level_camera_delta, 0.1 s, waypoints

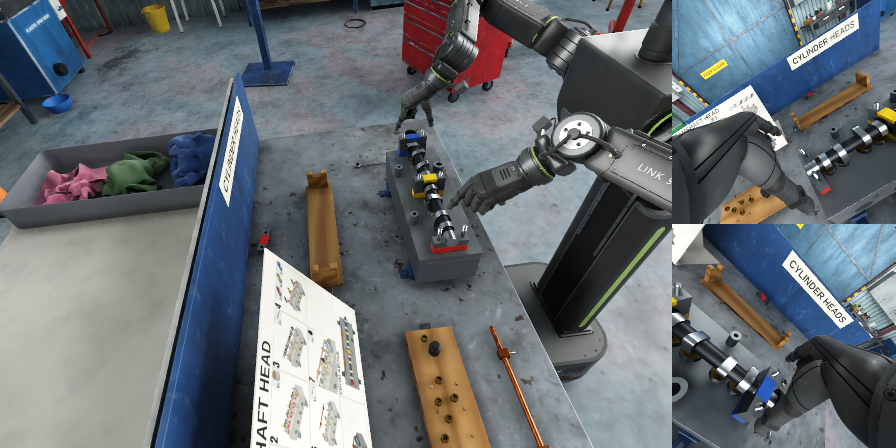R 160 561 868, 0 100 2, -100 0 -8, 57, tips 13 -8 104, 13 85 105, 5 37 61, -8 34 53, -19 33 47. L 222 505 503, -9 97 21, 99 7 10, 61, tips 13 11 103, 13 -89 104, 5 -37 62, -8 -34 56, -18 -33 50. Base. Camera 773, -6 73 68, 100 9 0

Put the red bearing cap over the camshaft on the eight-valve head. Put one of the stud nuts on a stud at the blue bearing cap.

R502499501500500500499t500500500i500502500m500500500r500500501l501500501 L502499501500500500499t500500500i500500500m500500500r500500500l500500499 B515502524
